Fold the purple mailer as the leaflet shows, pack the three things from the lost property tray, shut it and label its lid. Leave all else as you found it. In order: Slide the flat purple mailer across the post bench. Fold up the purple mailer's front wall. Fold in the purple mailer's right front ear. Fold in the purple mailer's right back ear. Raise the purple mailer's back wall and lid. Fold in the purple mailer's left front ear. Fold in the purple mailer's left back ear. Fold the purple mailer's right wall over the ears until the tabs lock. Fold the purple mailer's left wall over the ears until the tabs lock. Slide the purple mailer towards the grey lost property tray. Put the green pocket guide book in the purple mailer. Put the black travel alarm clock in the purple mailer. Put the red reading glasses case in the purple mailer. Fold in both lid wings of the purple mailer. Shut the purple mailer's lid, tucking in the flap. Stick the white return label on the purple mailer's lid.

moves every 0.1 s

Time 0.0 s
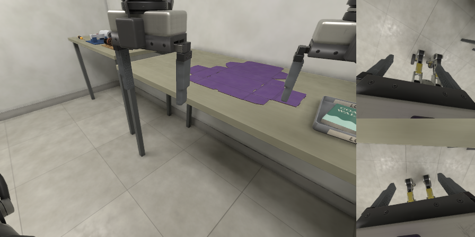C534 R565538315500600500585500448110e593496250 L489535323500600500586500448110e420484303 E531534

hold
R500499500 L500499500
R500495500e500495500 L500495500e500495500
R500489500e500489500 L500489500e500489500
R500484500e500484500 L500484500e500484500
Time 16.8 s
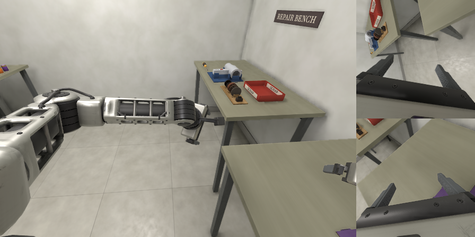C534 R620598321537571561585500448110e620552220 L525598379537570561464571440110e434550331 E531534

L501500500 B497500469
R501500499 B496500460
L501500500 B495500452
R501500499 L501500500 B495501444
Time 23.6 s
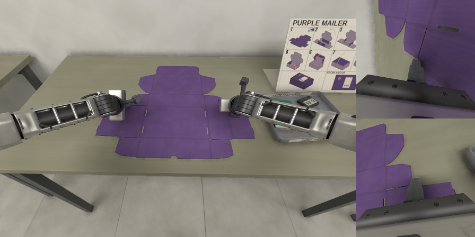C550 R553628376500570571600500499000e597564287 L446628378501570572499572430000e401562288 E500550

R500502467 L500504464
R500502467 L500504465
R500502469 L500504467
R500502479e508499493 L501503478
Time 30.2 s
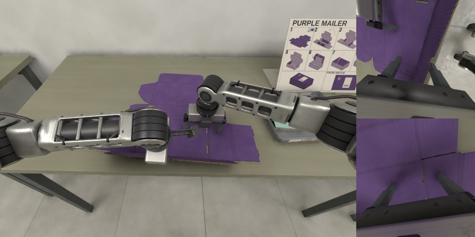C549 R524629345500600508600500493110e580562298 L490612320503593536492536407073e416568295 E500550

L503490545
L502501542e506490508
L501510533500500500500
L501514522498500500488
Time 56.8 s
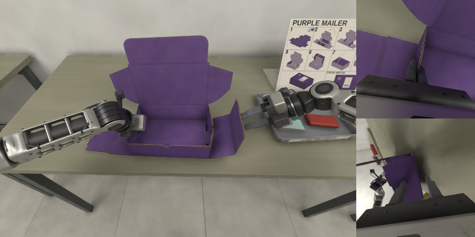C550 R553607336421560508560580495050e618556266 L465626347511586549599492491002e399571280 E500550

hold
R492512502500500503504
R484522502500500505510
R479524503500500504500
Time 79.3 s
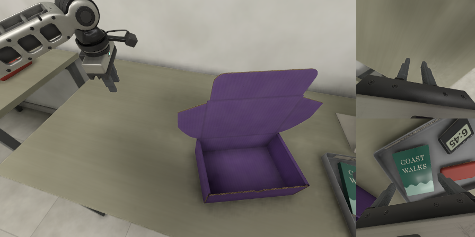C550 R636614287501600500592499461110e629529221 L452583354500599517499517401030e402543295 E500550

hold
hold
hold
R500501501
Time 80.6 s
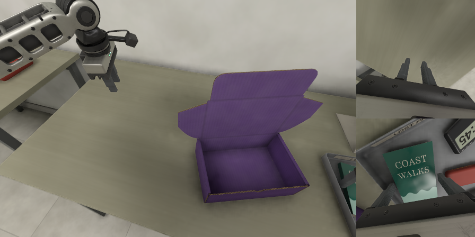C550 R636626286508600496592491461110e630531229 L452583355500599517499517401030e402543296 E500550

R503506498502500505500
R501509499503500508500
R500507500503500505500
hold
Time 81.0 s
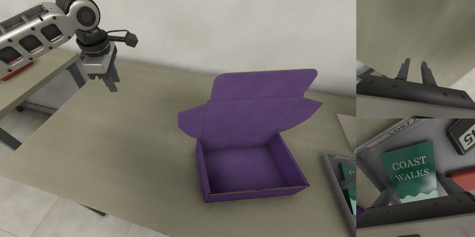C550 R637629286500600500592500461110e630531228 L452583355500599517499517401030e402543296 E500550

R500500500500500500500
R500500500500500500484
R500500501
hold
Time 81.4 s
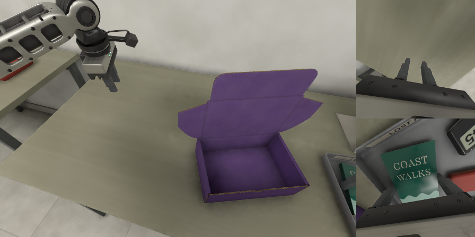C550 R637629286500600501592500461104e630531228 L452583355500599517499517401030e402543296 E500550

hold
hold
hold
R494478499499502500500
R485458498499505501500
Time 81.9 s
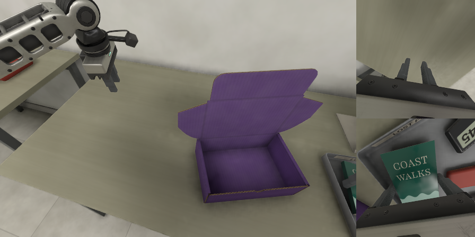C550 R636625286500600500592500460105e629530226 L452583355500599517499517401030e402543296 E500550

R470462496500510501500
R456477493500515501500e497497484
R451484489500518503500e497501483
R450482487500518505500
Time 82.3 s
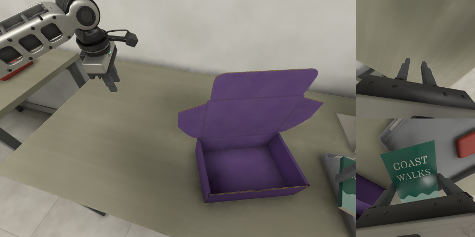C550 R616612282497600500580503439105e628529217 L452583355500599517499517401030e402543296 E500550

R450481493500518505500
R451481502500518503500
R450485511500518501500
R449489517499519500500
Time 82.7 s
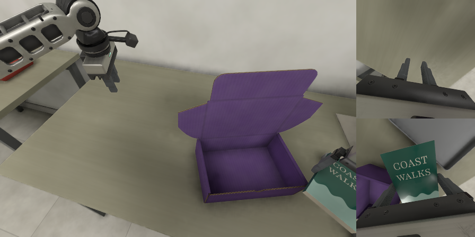C550 R595605284495600502560505420105e628529220 L452583355500599517499517401030e402543296 E500550

R450492521499519500500
R451493523499518499500
R450495523499518499500
R450496523499519498500
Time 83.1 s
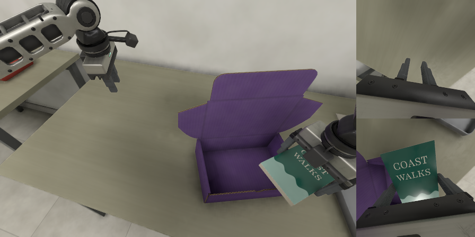C550 R576603293497600501540502408105e629533244 L452583355500599517499517401030e402543296 E500550

R451499523499519498500e483507567
R452504523499518499500
R457514521500516499500
R464526516500513499500
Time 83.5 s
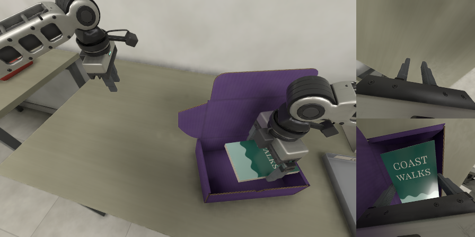C550 R556605303500600500515500401105e620537272 L453583355500599517499517401030e402543296 E500550

R479535509500508500500
R493538503
R500538499
R501534499
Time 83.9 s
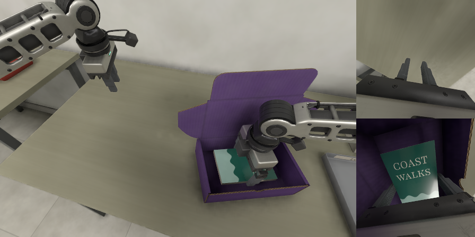C550 R550622305500600500507500400105e614545279 L452583355500599517499517401030e402543296 E500550

R501526500e494509503
R501516500
R500507500
R500502499
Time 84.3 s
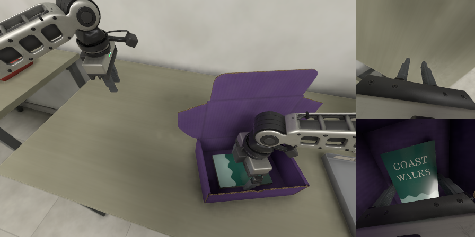C550 R550629306500600500508500400105e612548280 L452583355500599517499517401030e402543296 E500550

hold
hold
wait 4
R500500499500500500510
hold
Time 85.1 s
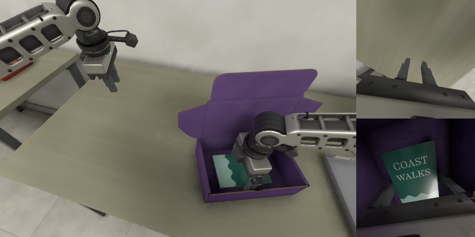C550 R550629305500600500508500400110e612548280 L452583355500599517499517401030e402543296 E500550

hold
hold
R500489500
R500468500
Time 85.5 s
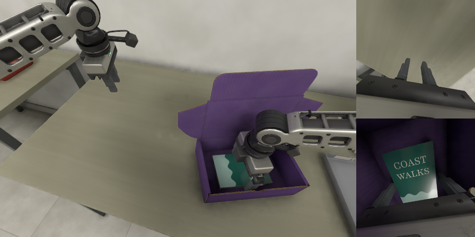C550 R550627305500600500508500400110e613547279 L452583355500599517499517401030e402543296 E500550

R504453499500499500500
R511450496500496500500
R521457491500492500500
R533467485499488499500
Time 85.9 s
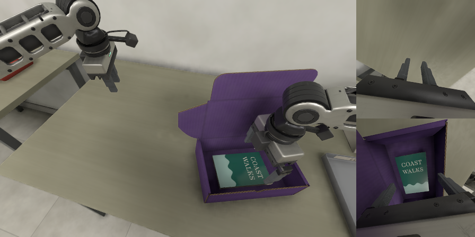C550 R555607303500600501514501401110e619538272 L453583355500599517499517401030e402543296 E500550

R542477482499485499500
R546487480500483500500
R548494479500482500496
R548499479499481499500
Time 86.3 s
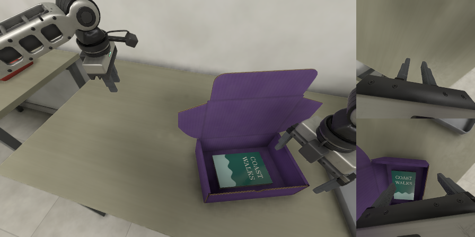C550 R577600294500600501541501409106e629533248 L452583355500599517499517401030e402543296 E500550

R548502479499481499496
R549504480500482499500
R549506480500482499500e497495448
R548507480499481499500e494497453 Le500502500
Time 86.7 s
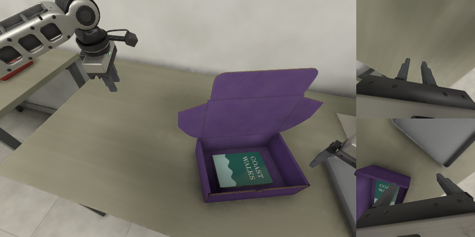C550 R598602284501600500564500423105e629529224 L452582355500599517499517401030e402543296 E500550

R548507481499481500497e493496459
R549507482500481500500e491494466
R549508482500481499500e492493473
R548507483500481499500e492496478
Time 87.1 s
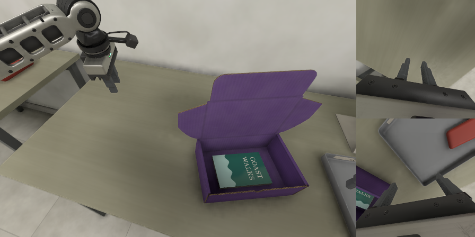C550 R619606276501600500583500444102e625529209 L453584355500599517499517401030e402544296 E500550

R548507487500481499495e495498488
R548508490500481499500e497500493
R545507502500482499490
R542506517500483499500
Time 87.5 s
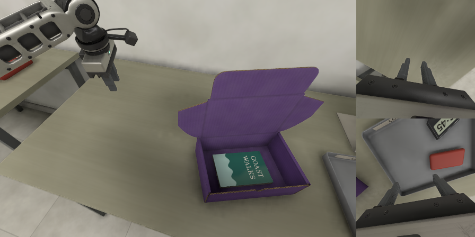C550 R639608274501600501595499468087e624526207 L452582355500599517499517401030e402543296 E500550

R540504529500482500500
R541501531500482500500
R543499529500482500500
R544498526500482500500
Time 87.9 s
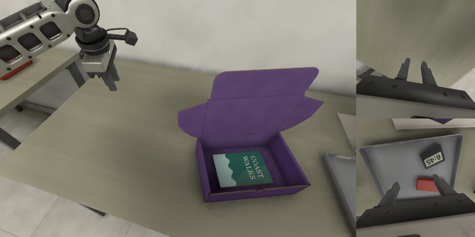C550 R658608287500600501600500494087e629529222 L453582355500599517499517401030e402543296 E500550

R543504524499482500500
R540515522499483500500
R529518516500488499500e498506540
R513511507e498502519
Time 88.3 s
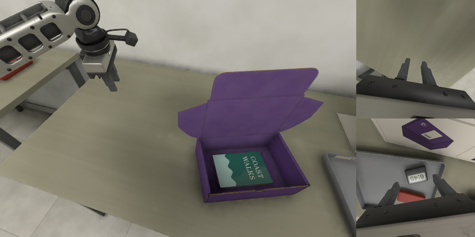C550 R672614294499600500599501515087e629534241 L452583355500599517499517401030e402543296 E500550

R503504500500499499500e499500505
Re500501500
hold
hold
hold
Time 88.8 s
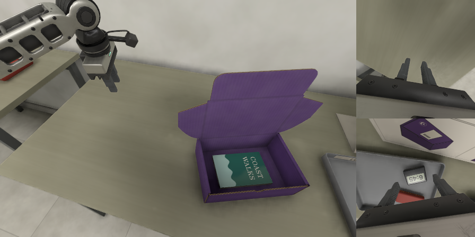C550 R672615294500600500599500515087e629534243 L452583355500599517499517401030e402543296 E500550

R499516501
R499531502
R499534502
R500527500e496508515
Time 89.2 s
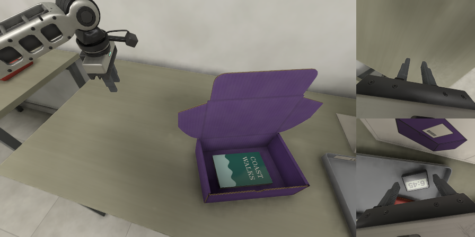C550 R672625295500600500599500515087e628537248 L452583355500599517499517401030e402543296 E500550

R500515499e498503511
Re499500503
R500500500
R500500500500500500471
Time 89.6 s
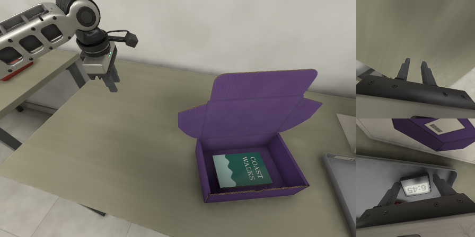C550 R672629295500600500599500515087e628538250 L452583355500599517499517401030e402543296 E500550

hold
hold
hold
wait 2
R489480501
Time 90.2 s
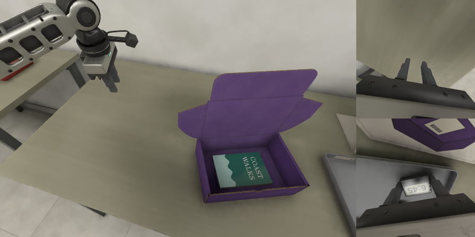C550 R672629295500600500599500515069e628538250 L452583355500599517499517401030e402543296 E500550

R476463503
R462463504500501500500
R452475505
R447485506
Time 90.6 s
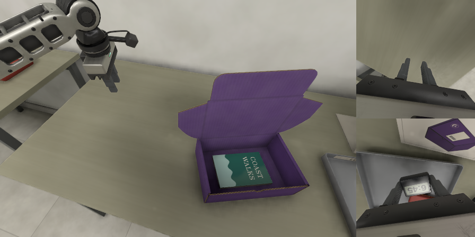C550 R657615297501600500599499514069e630532236 L452583355500599517499517401030e402543296 E500550

R445491506
R444494506499501501500
R444495506
R445495507500501500500
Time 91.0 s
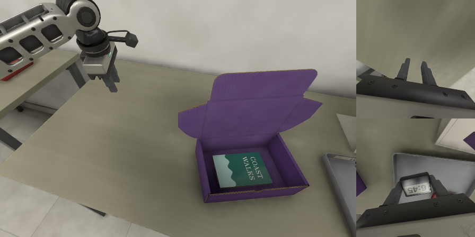C550 R633612300501600499599500514069e630531233 L452583355500599517499517401030e402543296 E500550

R445494507500501500500
R445492507499502501500
R445490507499503501500
R445489505
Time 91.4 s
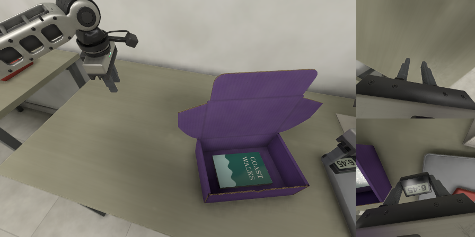C550 R609608303501600499599499511069e630532238 L452583355500599517499517401030e402543296 E500550

R445490503500502500500
R445492501
R445493501e495501532
R445494500500501501500e492500536
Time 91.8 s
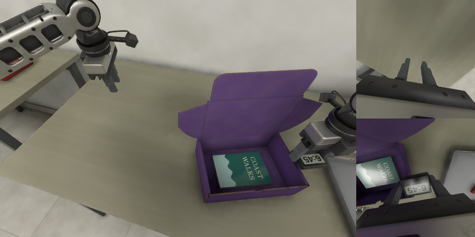C550 R585605304501600499600499509069e628533250 L452583355500599517499517401030e402543296 E500550

R445494500e488501540
R444495499e485501543
R444497500e480502546
R444500500501500501500e474504547
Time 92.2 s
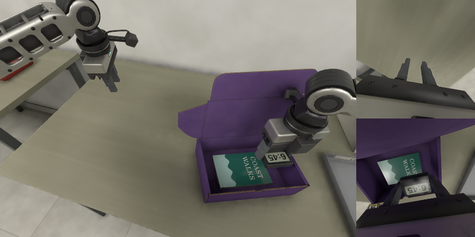C550 R561603304501600499600499508069e622534269 L452583355500599517499517401030e402543296 E500550

R445504499e469507546
R451515499e467512541
R460526500500501500500e470515533
R477532500
